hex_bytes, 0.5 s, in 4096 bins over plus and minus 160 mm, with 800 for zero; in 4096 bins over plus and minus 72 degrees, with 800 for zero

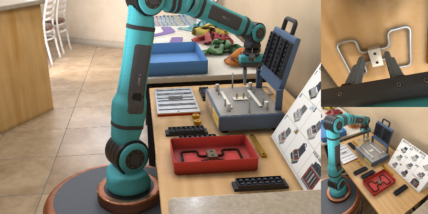R 384 586 1851, 0 100 0, -100 0 -1, 44. Camera 639, -1 35 94, 100 3 0

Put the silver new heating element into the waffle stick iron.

7F780592080080080098E
